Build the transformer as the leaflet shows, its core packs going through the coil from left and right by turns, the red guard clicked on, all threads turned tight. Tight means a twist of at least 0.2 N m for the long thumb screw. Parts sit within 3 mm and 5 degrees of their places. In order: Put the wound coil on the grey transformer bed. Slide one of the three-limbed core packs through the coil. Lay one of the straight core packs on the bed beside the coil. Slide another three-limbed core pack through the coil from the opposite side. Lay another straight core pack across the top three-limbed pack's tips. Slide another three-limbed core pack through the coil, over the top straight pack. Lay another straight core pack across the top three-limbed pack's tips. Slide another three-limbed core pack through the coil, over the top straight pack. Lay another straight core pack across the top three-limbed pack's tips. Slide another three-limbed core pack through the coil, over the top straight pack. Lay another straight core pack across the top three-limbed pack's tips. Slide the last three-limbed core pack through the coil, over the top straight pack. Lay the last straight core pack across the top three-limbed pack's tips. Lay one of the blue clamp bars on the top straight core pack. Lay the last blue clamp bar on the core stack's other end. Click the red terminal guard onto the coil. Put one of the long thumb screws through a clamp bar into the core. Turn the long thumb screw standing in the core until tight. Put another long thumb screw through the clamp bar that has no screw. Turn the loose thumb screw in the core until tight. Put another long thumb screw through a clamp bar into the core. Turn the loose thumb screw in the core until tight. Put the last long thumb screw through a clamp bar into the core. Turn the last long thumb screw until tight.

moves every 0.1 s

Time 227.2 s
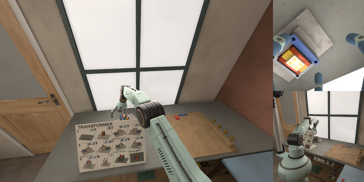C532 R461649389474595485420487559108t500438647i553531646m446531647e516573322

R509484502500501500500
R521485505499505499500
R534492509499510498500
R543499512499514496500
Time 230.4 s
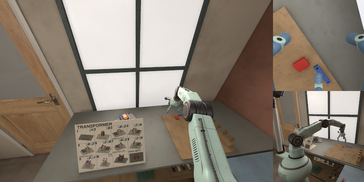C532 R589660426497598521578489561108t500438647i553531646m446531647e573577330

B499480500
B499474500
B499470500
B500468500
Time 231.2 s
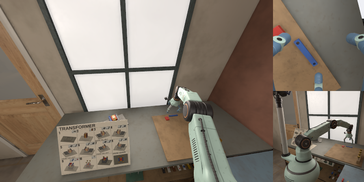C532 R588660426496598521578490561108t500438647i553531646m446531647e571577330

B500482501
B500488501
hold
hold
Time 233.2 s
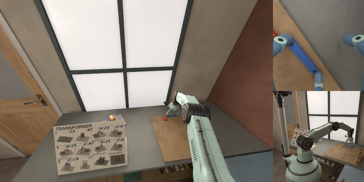C532 R588672425496598521578490561097t500442647i547527646m450530646e573582331

R500501500499500499500i489494500m499500500
Ri490494500
Rt500503500i497498500m504496500
R500502500t500509500i496497499m510493500
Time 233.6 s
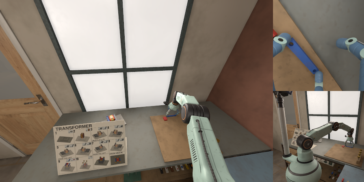C532 R588672425497598520578489562091t500439647i538522646m452529646e573582331

Rt500510500i496497499m512492500
Rt500510500i495497499m511492500
Rt500509500i495497499m511491499
Rt500508500i495498500m511491499
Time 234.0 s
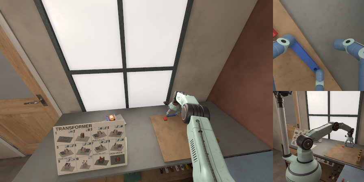C532 R588672425497598520578490562081t500444646i533519645m457529647e573583332

Rt500509500i496498500m512490499
Rt500510500i496498499m512489498
Rt500511500i496497499m512487498
Rt500512500i496497499m513486498
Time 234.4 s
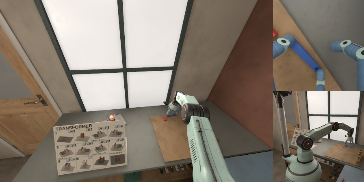C532 R588672425497598520578490562076t500444646i528516645m459530647e573583332

Rt500513499i496497499m514485497
Rt500514499i496498499m515485497
Rt500515499i496498498m516484496
R500501500t500515499i496498499m517482496
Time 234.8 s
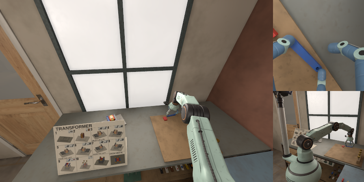C532 R588672425497598520578490562072t500445646i524514643m461531646e573583332

Rt500516499i496498499m517481496
hold
hold
R500495501
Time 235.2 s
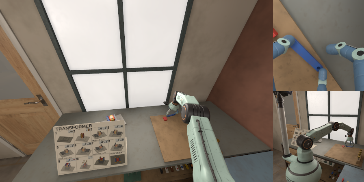C532 R588672424497598520578490562069t500445646i520512643m464532646e573582331

R499488500
R494480499501501500500
R487475498500503500500
R475475495499507500500
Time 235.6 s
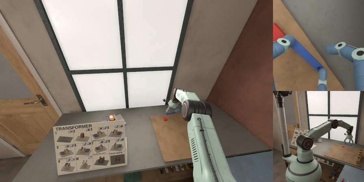C532 R585665424497598521580490560069t500445646i520512642m464533646e571576330

R462479493499510500500
R453483491499514500500
R449486490498517500500
R446487490498519501500
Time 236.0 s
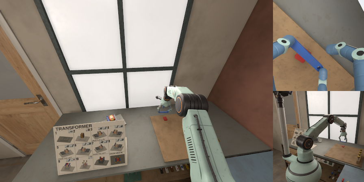C532 R566657420501598519590491542069t500445646i520512642m464533646e560564327

R447489490499520501500
R446489490499521500500
R446489490499521500500
R447489490500522500500
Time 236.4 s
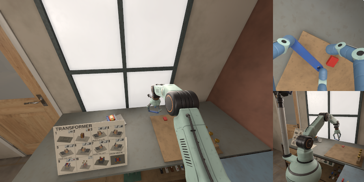C532 R539651414507598517599492508069t500445646i520512642m464533646e546558324

R446489490500522500500
R446488490500522500500
R446488490501522500500
R446489490501521500500
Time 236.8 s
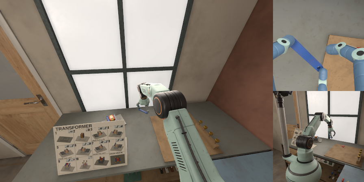C532 R516646409512598515596492475069t500445646i520512642m464533646e533557321

R447489490501520500500
R449490490501518499500
R452491491501515499500
R459492493501512500500
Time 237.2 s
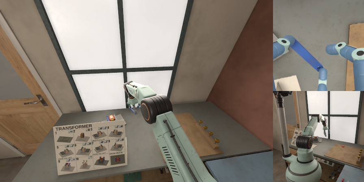C532 R494642405517598512587491451069t500445646i520512642m464533646e521562320

R466493494501509500500
R474495495500506500500
R481496497500504500500
R490498498
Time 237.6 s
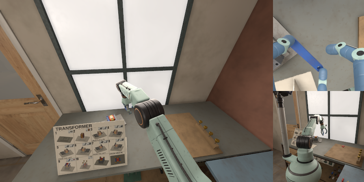C532 R483639403518598511582491443069t500445646i520512642m464533646e514568320

R497500499500501500500
R500500500
hold
hold
hold
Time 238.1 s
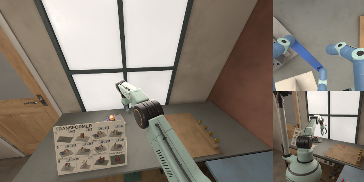C532 R483640402518598511582491443069t500445646i520512642m464533646e513569320

B500504500
B500511500
B500519500
B500525500
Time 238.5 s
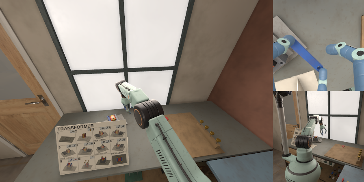C532 R483640402518598511582491443069t500445646i520512642m464533646e513569320

B500529500
B500531500
B500531500
B500530500
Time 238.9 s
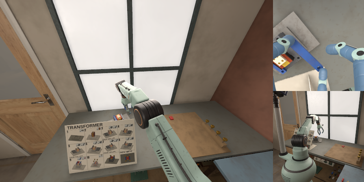C532 R483640402518598511582491443069t500445646i520512642m464533646e513569320

B500526500
B500520500
B500514500
hold
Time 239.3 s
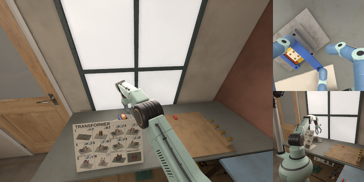C532 R483640402519598511582491443069t500445646i520512642m464533646e514569320

hold
hold
hold
hold
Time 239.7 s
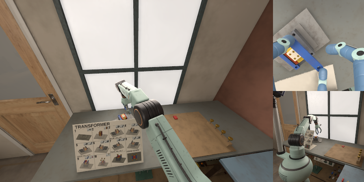C532 R483640402518598511582491443069t500445646i520512642m464533646e513569320

hold
hold
hold
R503505502
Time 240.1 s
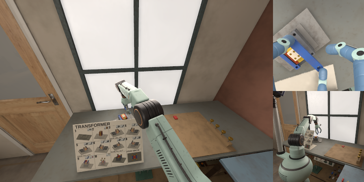C532 R483640402518598511582491443069t500445646i520512642m464533646e513569320

R506512504
R507518504
R505521504501500501500
R500521501
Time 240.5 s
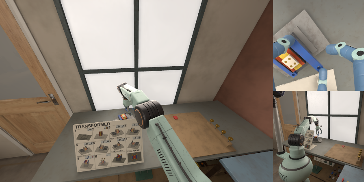C532 R485646404518598511582491443069t500445646i520512642m464533646e514571321

R496520497
R494516496
R495510496
R497504498
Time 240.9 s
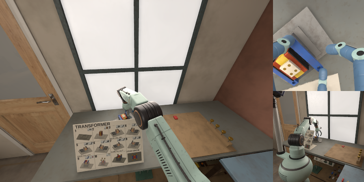C532 R484654403518598512582492443069t500445646i520512642m464533646e513573321

hold
hold
R499500500
R497501499501501498500
R496501498501501497500
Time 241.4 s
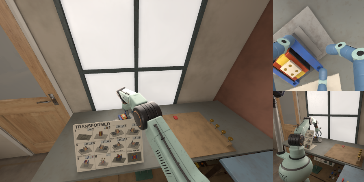C532 R483655403519597512581492442069t500445646i520512642m464533646e512573321

R496501498501501497500
R496501498502501498500
R496502498502501498500
R497501498501501498500
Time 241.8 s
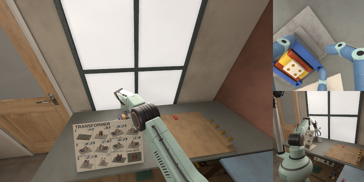C532 R481655402523596514580490441069t500445646i520512642m464533646e510574320

hold
hold
R500500500
R500501500
R501501500
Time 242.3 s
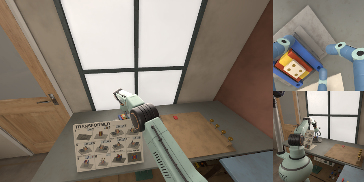C532 R481655401524596515579489440069t500445646i520512642m464533646e510574320

R501501500i501500500m515482496
Rt500511500i508505503m509486498
Rt500501501i522513505m495493501
R500500500t500494500i531518503m484499500
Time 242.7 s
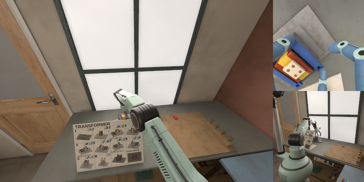C532 R481656401524596515580489440075t500444647i528516645m464532646e510574320

Rt500493500i526515501m482501500
Rm482502499
Rm490500499
Ri502501500m498499500
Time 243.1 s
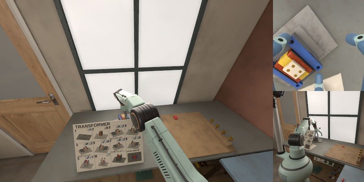C532 R481656401524596515580490440109t500438647i553531647m445532646e510574320

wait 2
Rt500501500
R500498500m501500500
R500496500
R500493500
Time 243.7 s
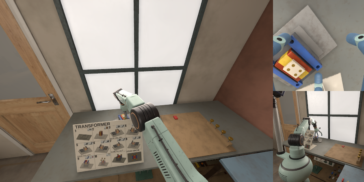C532 R481655401524596515580490440108t500438647i554531647m446531647e510574320

R500490500
R500488500
R500487500
R500492500
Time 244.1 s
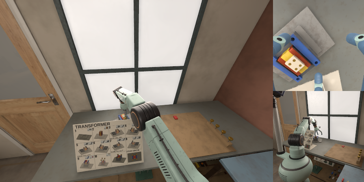C532 R481650402524596515580490440108t500438647i554531647m446531647e510572319

hold
R500500500
hold
R501498500t500505500i495497500m505497500
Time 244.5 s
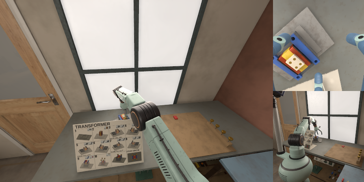C532 R481649402524596515580490440108t500438647i554531647m446531647e510572319

R503492500t500511500i490494500m511494500
R508486500t500511500i490494500m511494500
R519487501500501501500i490494500m511494500
R531492502500502501500t500504500i491495500m504497500
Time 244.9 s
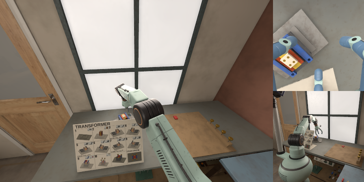C532 R487644402523596515579490439082t500450647i542524647m458524647e513567319

R541499502499502502500t500504500i496497500m504497500
R546504503499502503500i497498500m504498500
R550506503499503503500t500504500i498499500
R552508503499503503500t500501500m501500500
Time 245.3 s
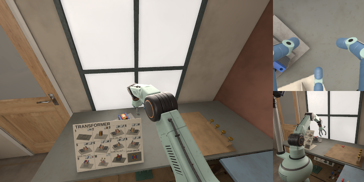C532 R505646403520597513577492437074t500453647i538522647m462522647e524558319

R551508503498503503500t500506499i492496499m506496499
R552508504498504503500t500503500i499500500m501499500
R553508504499504504500t500506499i494496499m507496499
R553508503499504504500t500500501i503502500m498501500
